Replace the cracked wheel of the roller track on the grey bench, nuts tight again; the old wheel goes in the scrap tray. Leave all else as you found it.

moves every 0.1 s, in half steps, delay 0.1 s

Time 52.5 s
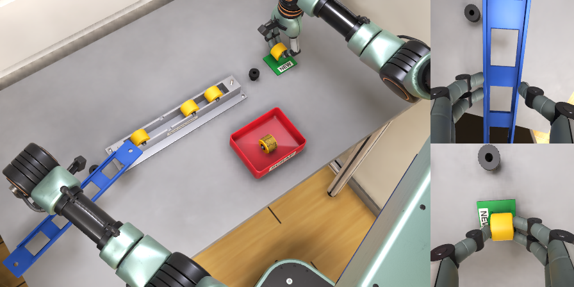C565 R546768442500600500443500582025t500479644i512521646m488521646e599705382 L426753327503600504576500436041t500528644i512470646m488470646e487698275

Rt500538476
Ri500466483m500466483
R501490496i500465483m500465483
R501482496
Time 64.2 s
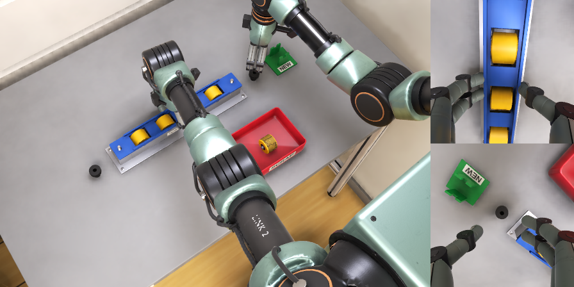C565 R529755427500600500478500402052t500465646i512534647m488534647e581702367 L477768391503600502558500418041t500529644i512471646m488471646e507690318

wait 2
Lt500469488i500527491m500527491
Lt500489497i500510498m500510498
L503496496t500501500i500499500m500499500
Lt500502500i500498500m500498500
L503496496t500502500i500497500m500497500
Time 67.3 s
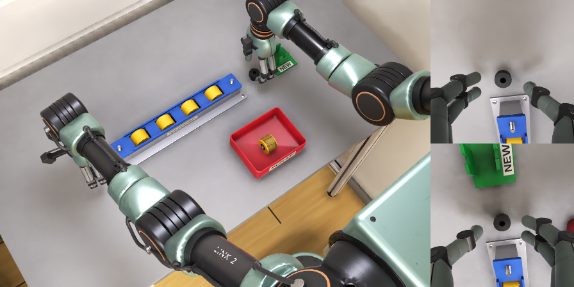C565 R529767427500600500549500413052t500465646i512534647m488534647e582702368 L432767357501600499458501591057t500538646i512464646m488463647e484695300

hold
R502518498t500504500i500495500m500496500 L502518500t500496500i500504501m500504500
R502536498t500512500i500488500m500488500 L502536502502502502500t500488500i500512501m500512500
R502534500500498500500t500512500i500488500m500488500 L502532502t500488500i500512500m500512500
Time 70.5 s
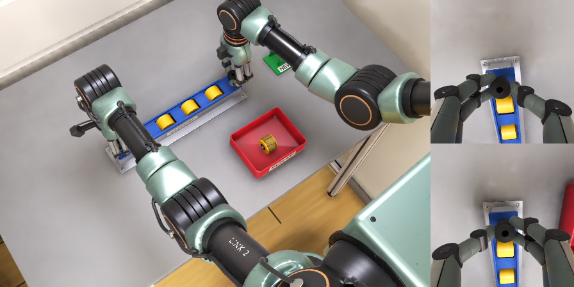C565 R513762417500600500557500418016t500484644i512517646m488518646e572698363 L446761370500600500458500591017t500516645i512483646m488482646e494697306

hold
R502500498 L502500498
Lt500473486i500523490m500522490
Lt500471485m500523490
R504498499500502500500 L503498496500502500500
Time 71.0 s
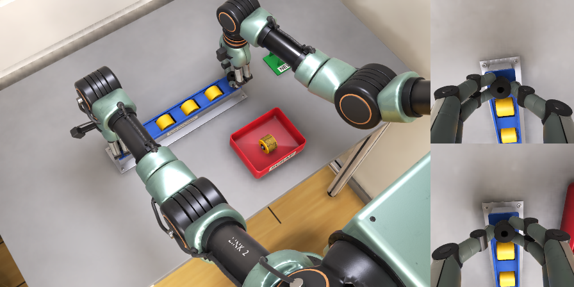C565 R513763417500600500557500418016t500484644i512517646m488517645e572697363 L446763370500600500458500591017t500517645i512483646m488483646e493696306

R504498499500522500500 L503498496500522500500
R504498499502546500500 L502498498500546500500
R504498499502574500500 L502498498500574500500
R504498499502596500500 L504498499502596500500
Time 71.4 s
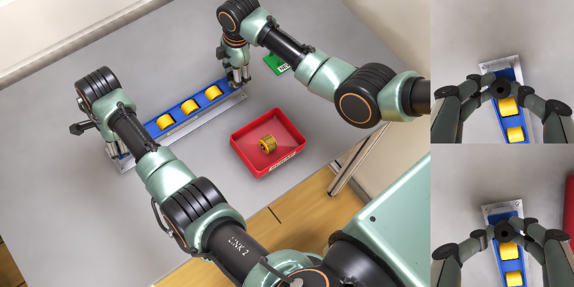C565 R513763417500600500542500409016t500484644i512517646m488518645e572697363 L446763370500600500474500597017t500517645i512483646m488483646e493696306

R504498499500608500500 L504498499502608500500
R506498499500608500500 L505498497500610500500
R506498499502610500500 L505498497500610500500
R505498497502610500500 L505498497500610500500
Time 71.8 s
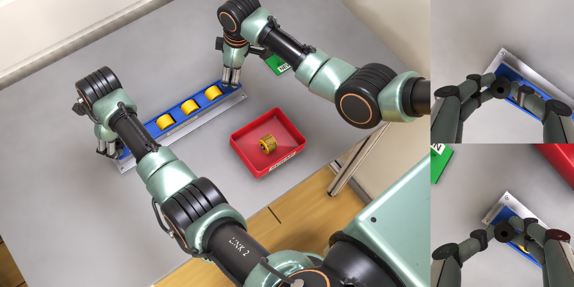C565 R514763417500600499469500405016t500484644i512517646m488518645e572697363 L446763370500600500547500588017t500517645i512483646m488483646e494696306

R505498497502612500500 L503498496502610500500
R505498497500610500500 L503498496502610500500
R505498497500612500500 L503498496500612500500
R505498497500610500500 L503498496500610500500
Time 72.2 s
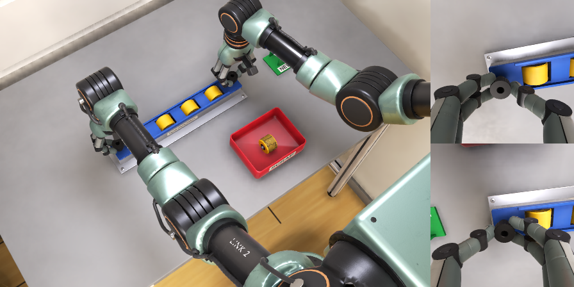C565 R514763417500600500406500466016t500484644i512517646m488518645e573698362 L447763370500600500599500517017t500517645i512483646m488483646e494697305

R503498496500610500500 L503498496500610500500
R503498496500610498500 L503498496500610500500
R503498496500610498500 L501498496500612500500
R501498496500610500500 L501498496500610500500
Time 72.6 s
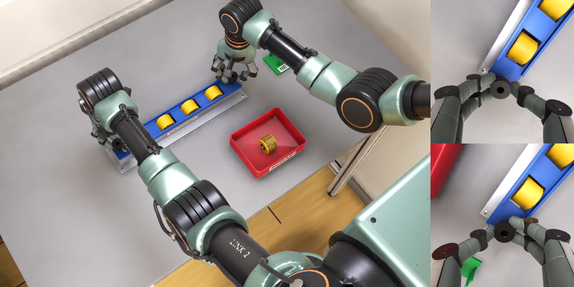C565 R514763416500600500407500536016t500484644i512517646m488518645e573699362 L447763369500600500586500449017t500517645i512483646m488483646e494697305

R501498496500610500500 L501498496500610500500
R501498496500612500500 L500498498500610500500
R500498498500612500500 L500498498500610500500
R500498498500612500500 L500498498500612500500
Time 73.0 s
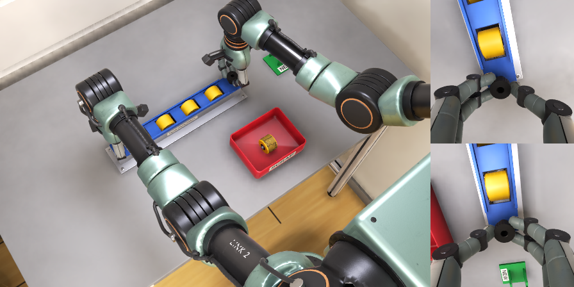C565 R513763416500600501461499592016t500484644i512517646m488517645e572699361 L446763369500600500523500403017t500517645i512483646m488483646e494697305

R500498498498610500500 L500498498500610500500
R500498500498610500500 L500498500500610500500
R500498500500610500500 L500498500500610502500
R500498500500610500500 L502498500500610502500
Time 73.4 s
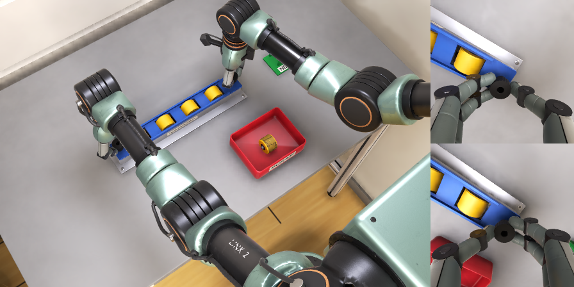C565 R513763416500600500541500591016t500484644i512517646m488517645e572698362 L446763369501600500445501417017t500517645i512483646m488483646e493697305

R500498500500610502500 L502498500500612502500
R502498502500610502500 L502498500500610500500
R502498502500612502500 L502498500500612500500
R502498502500610500500 L502498500500610500500
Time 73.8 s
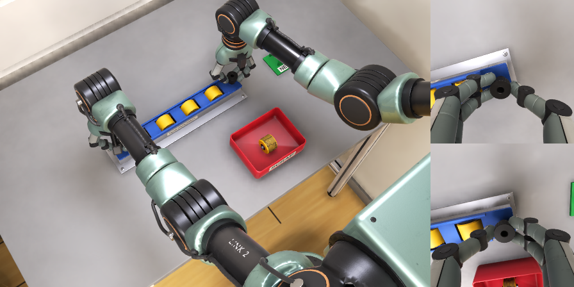C565 R513763417500600500597500524016t500484644i512517646m488517645e572697363 L445763369500600500400500492017t500517645i512483646m488483646e493696305

R502498502500610500500 L502498500500610502500
R504498501500602502500 L504498501500602502500
R504496501502566502500 L502498498500566502500
R502498500500524500500 L502498498500524500500
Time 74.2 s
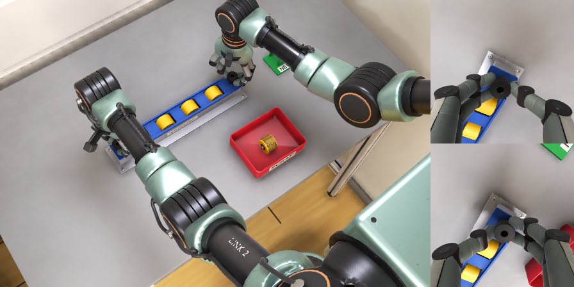C565 R513763417500600500590500457016t500484644i512517646m488517645e572697363 L446763370500600500418500558017t500517645i512483646m488483646e493696306

hold
hold
R502496498t500526487i500476489m500477490 Lt500479490i500518493m500518493
R505498497502492502500t500509496i500491497m500492497 L505498497500492500500t500492497i500506498m500506498
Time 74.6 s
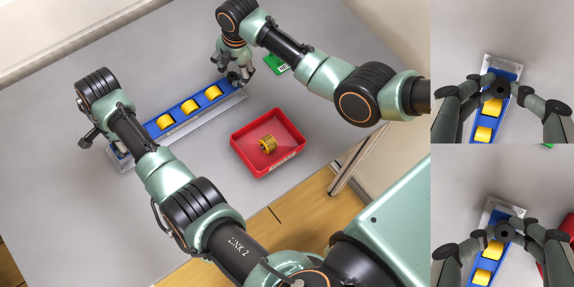C565 R513763417501600500585499448016t500484644i512517646m488518645e571696364 L446763370500600500425500566017t500517645i512483646m488483646e493696306

R505498497502474500500t500499500i500501500m500501500 L505496495500474500500t500501500i500499500m500499500
R505498497500454500500t500499500i500502500m500502500 L505498495500454500500t500502500i500498500m500498500
R505498497500426500500t500498500i500503500m500504500 L505498497500426500500t500502500i500496500m500497500
R505498497500404500500t500497499i500504500m500504500 L505498497500404502500t500502499i500495500m500496500
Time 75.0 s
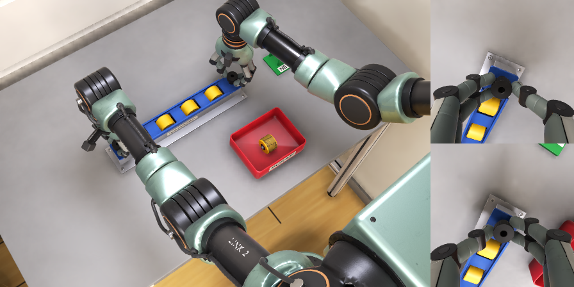C565 R513763417500600500593500464021t500481645i512518646m488519646e572697363 L446763370500600500414500552021t500520645i512482646m488482646e493696306

R505498495500396500500t500494500i500507500m500507500 L505496497500396502500t500506500i500493500m500494500
R505496497500392500500t500493500m500505500 L502496498502392500500t500507500
R502496498500392500500t500495501m500503501 L502496498502392500500t500505500m500496500
R500498498500392500500t500498501 L500496498500392500500t500501500
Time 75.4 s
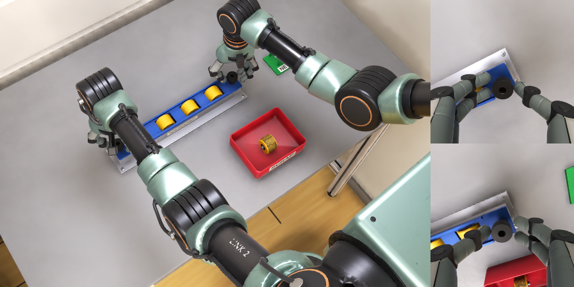C565 R513763417500600500589500545035t500474645i512525646m488525646e572698362 L446763369500600500404500471035t500527645i512475646m488476646e494697305

R502498498500392500500 L502498498500392500500
R502498498500394500500 L502498498500394500500
R502498498500392500500 L502496498500394500500
R502496498500392500500 L502496498500392500500
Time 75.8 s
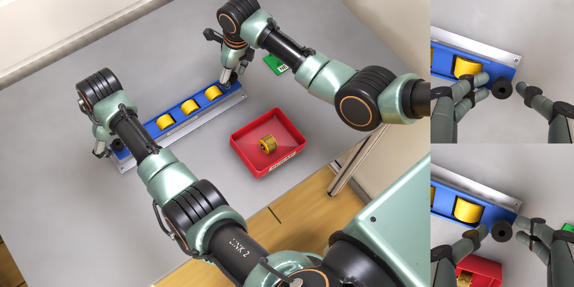C565 R513763417500600501540499592036t500473646i512526646m488526647e572698362 L446763369500600500445500417036t500527645i512474646m488474646e494697305

R502496498500392500500 L502496498500392500500
R502498498500394500500 L502496498502394500500
R502498498498392500500 L502496498502392500500
R502498498500394500500 L503498496500394500500
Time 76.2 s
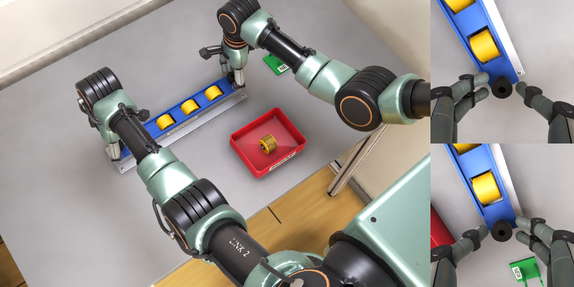C565 R513763417500600500453500589036t500473646i512526646m488526647e572698363 L446763369500600500531500405036t500527645i512474646m488474646e494697305

R502496498500394500500 L502498498500394500500
R503498496500394500500 L502498498500394500500
R502496498500394500500 L502496498500392500500
R502498498500394500500 L502496498500394500500
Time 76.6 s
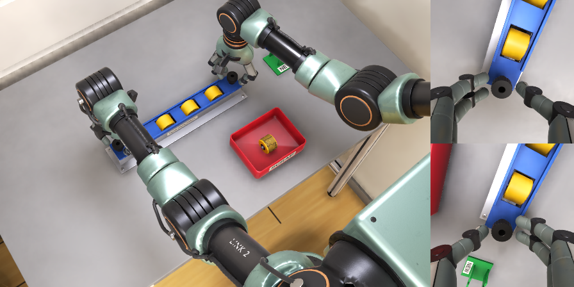C565 R513763417500600500408500538036t500473646i512526646m488526647e572698362 L446763369500600500584500446036t500527645i512474646m488474646e494697305

R502496498500392500500 L500496498500394500500
R502498498500392500500 L502498498500392500500
R502498498500392500500 L502498498502392500500
R502498498500394500500 L503498496502394500500
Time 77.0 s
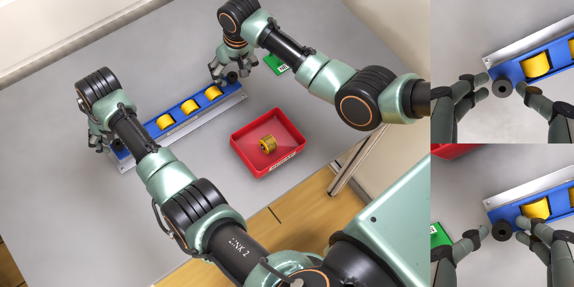C565 R513763417500600500408500462036t500473646i512526646m488526647e572698362 L446763369500600500598500522036t500527645i512474646m488474646e494697306

R504496499500394500500 L503496496500394500500
R502496498500402500500 L502496498500402500500
R502498498500436500500 L502496498500436500500
L502498498
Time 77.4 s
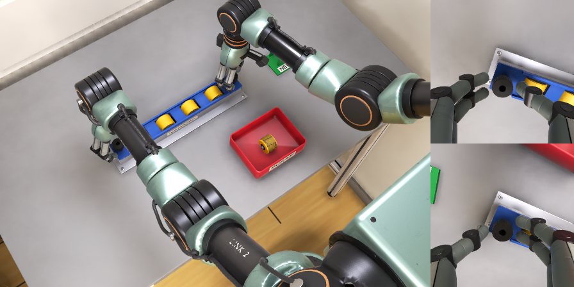C565 R513763417500600500460500409036t500473646i512526646m488526647e572698363 L446762369500600500556500583036t500527645i512474646m488474646e494697305

hold
hold
Rt500504500i500497500m500496500 Lt500496500i500504500m500504500
R503498496500502500500t500511500i500489500m500489500 L502496498500502500500t500489500i500511500m500511500
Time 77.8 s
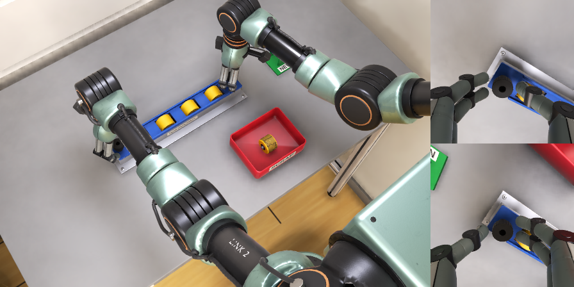C565 R513763417500600500470500405035t500474646i512525646m488525647e572698363 L446763369500600500546500589034t500526645i512475646m488475646e494697305

R503498496500504500500t500506498i500496499m500495499 L502496498500504500500t500495499i500504499m500504499
R502496498500506500500t500502500i500499500m500498500 L502498498500506500500t500499500i500502500m500502500
R503496496500510500500i500496500m500496500 L502498498500510502500t500498500i500501500m500501500
R503496496502518500500t500499501i500497501 L500498498500516502500t500489497i500508498m500508498
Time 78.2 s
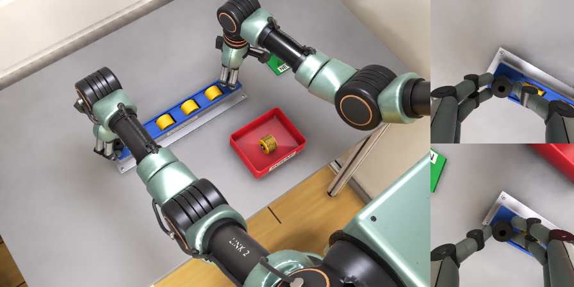C565 R513763417500600500467500406025t500479645i512520646m488520646e572698363 L446763370500600500549500587024t500522645i512480646m488480646e494697305

R503498496502536500500i500496500 L503498496500536500500t500481492i500515495m500515495
R502498498500556500500t500505498m500497499 L503496496500558500500t500478490i500517494m500517494
R504498501500578500500t500511496i500495498m500493497 L503496496500580500500
R504498501500594500500t500513496i500494498m500492497 L503496496500594500500t500478490
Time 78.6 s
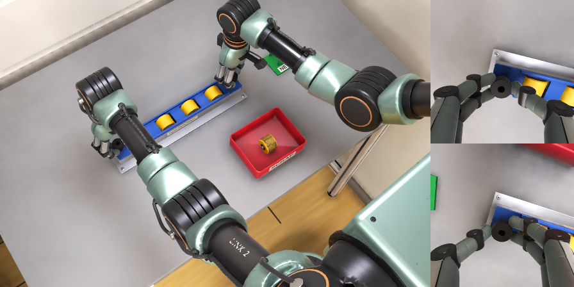C565 R513763417500600500438500421022t500479645i512517646m488517647e572698362 L446763370500600500575500567018t500518645i512484646m488484646e494697305

R504498499500604502500t500513496i500492497m500490497 L503496496500602500500
R503496496500604502500t500514495i500490496m500488496 L503496496500604500500
R503496496500604500500t500515494i500489496m500487495 L503496496500604500500
R503498496500604500500 L503496496500604500500
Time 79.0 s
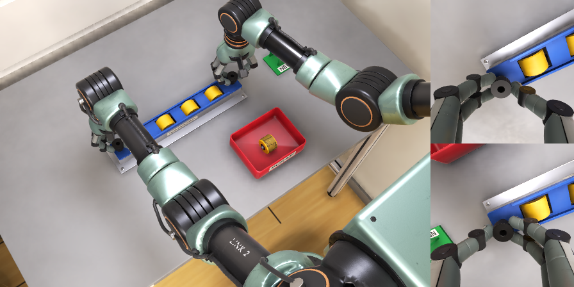C565 R514763417500600500401500484019t500481645i512516646m488517647e572698362 L446763370500600500600500498018t500518645i512483646m488483646e494697305

R503498496500606500500 L501496496500606500500
R503498496500606500500 L500498498500606500500
R503498496500604500500t500517493i500487495m500486494 L500498498500604500500
R503498496500604500500t500519491i500486494m500484493 L500496498500604500500
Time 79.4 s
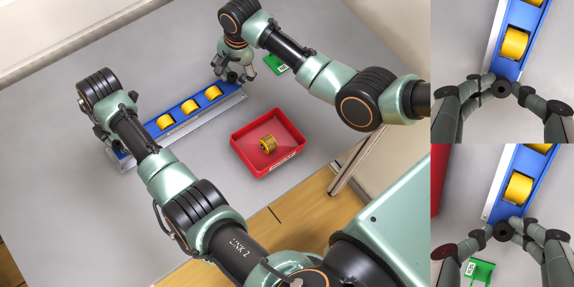C565 R514763416500600500419500559019t500481645i512516646m488517646e572698362 L446763369500600500570500428018t500518645i512484646m488483646e494697305

R500498498500604500500t500521490i500484493m500482492 L500496498500604500500
R500496498500604500500m500482493 L500496498500604500500
R500496498500604500500 L500498498500604500500
R502496498500604500500t500518492i500486495m500484494 L502498498500604500500
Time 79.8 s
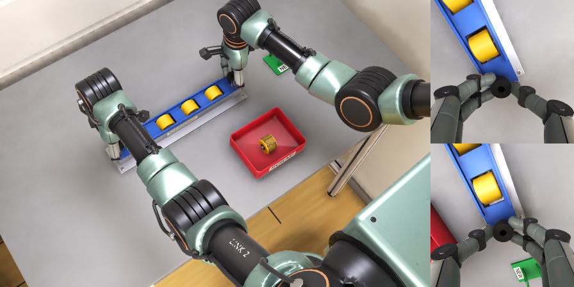C565 R513763416500600500492500600018t500481645i512516646m488516646e572698362 L446763369500600500491500400018t500518645i512484646m488483646e494697305

R502496498500604500500t500515494i500489496m500487495 L502496498500604500500
R502496498500604500500t500514494m500488495 L502496498500604500500
R502496498500604500500t500514495i500489496 L502498498500604500500
R502498498500604500500 L502498498500604500500
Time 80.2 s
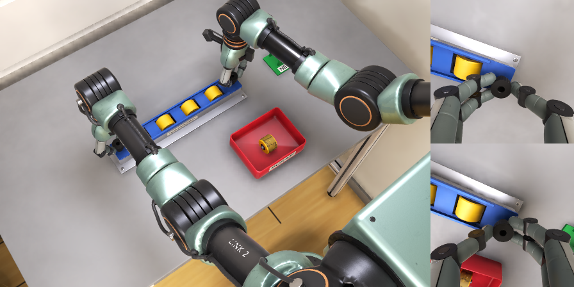C565 R513763416500600500555500583019t500481645i512516646m488517646e572698362 L446763369500600500431500427018t500518645i512484646m488483646e494697305

R502498498500606500500 L502496498500606500500
R502498498502606500500 L502498500500606500500
R502498498502604500500t500516494m500487496 L502498500500604502500
R502498498500604500500t500518492i500487495m500485494 L504496499500604502500
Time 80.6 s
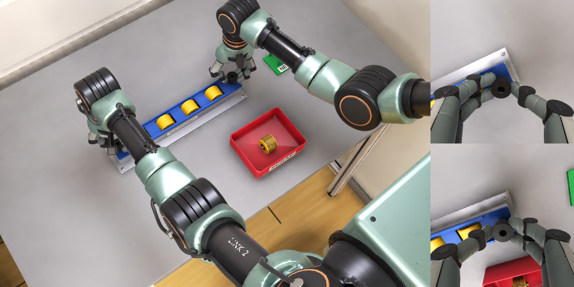C565 R513763417500600501599500511019t500481645i512516646m488516646e572698362 L446763370500600500400500507018t500518645i512483646m488483646e493696306

R502498498500604500500t500517493i500488495m500486495 L504498499500604500500
R502498498500596500500t500514494i500489496m500488495 L504498499500596500500
R502496498500562502500 L504498499500562500500
R502496498500524502500 L502498498500524500500
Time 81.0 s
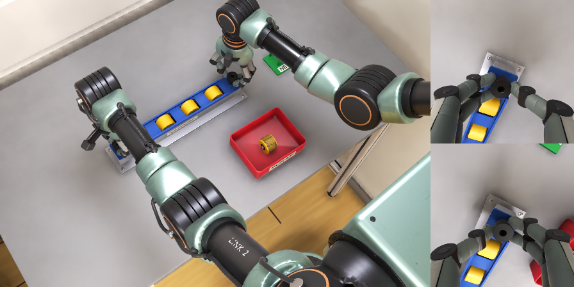C565 R513763417500600500587500451019t500481645i512516646m488516646e572697363 L446763370500600500422500563018t500518645i512484646m488483646e493696306

hold
hold
R502496498500496500500t500511496i500492497m500491497 L503498496502498500500t500484494i500512496m500512496
R503496496500492500500t500504499i500497499m500497499 L505498497502492500500t500494498i500504499m500504499
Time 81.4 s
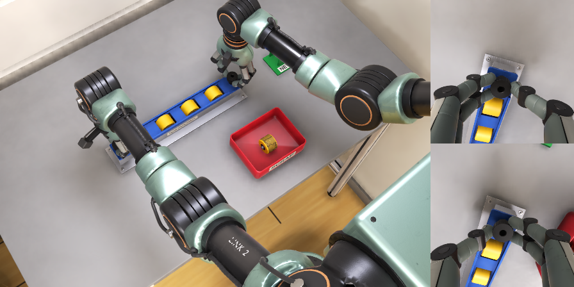C565 R513763417500600500585500448019t500481645i512516646m488516646e572698363 L446763370500600500425500566018t500518645i512483646m488483646e493696306

R503498496500474500500t500499500i500501500m500501500 L505498497500474500500t500501500i500499500m500499500
R503498496500454500500t500498500i500502500m500502500 L505498497500452500500t500502500i500498500m500498500
R504498499500426500500t500497500i500503500m500503500 L503498496500426500500t500502500i500496500m500497500
R504498499502406500500t500496500i500504500m500504500 L503498496500406500500t500503500i500495500m500496500
